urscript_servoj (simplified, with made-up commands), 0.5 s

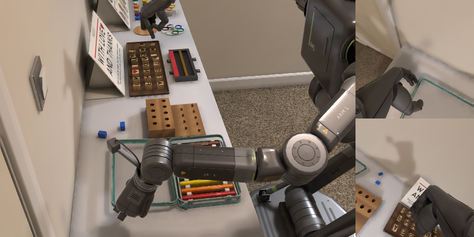R joints 123 50 -118 99 -100 56 -130, 563 -252 253, 0 0 -100, 100 5 0, 0, tips 21 44 80, 18 47 124, 6 44 75, -10 40 67, -22 39 60. L joints 66 39 -52 54 71 -71 72, 648 317 78, 4 -70 -71, -54 -61 58, 45, tips 15 -17 124, 24 -76 126, 6 -77 125, -10 -40 66, -22 -39 60. Torso joints 277. Base. Camera 573 1014 851, -6 -79 -61, -100 8 -1
right: servoj([2.1403, 0.8757, -2.0579, 1.7213, -1.7433, 0.9840, -2.2699])
right: rq_move(255)
right: set_thumb([0.021, 0.044, 0.080])
right: set_index([0.018, 0.047, 0.124])
right: set_middle([0.006, 0.044, 0.075])
right: set_ring([-0.010, 0.040, 0.067])
right: set_little([-0.022, 0.039, 0.060])
left: servoj([1.1527, 0.6759, -0.9101, 0.9349, 1.2309, -1.2310, 1.2526])
left: rq_move(137)
left: set_thumb([0.015, -0.017, 0.124])
left: set_index([0.024, -0.076, 0.126])
left: set_middle([0.006, -0.077, 0.125])
left: set_ring([-0.010, -0.040, 0.066])
left: set_little([-0.022, -0.039, 0.060])
set_torso([0.277])
set_base([0.000, 0.000, 0.0000])

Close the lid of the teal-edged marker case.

right: servoj([2.1393, 0.8755, -2.0583, 1.7208, -1.7436, 0.9832, -2.2699])
right: set_thumb([0.021, 0.045, 0.080])
right: set_index([0.017, 0.048, 0.124])
right: set_middle([0.006, 0.044, 0.074])
left: servoj([1.1070, 0.6317, -0.9144, 0.8696, 1.2290, -1.1619, 1.2124])
left: rq_move(138)
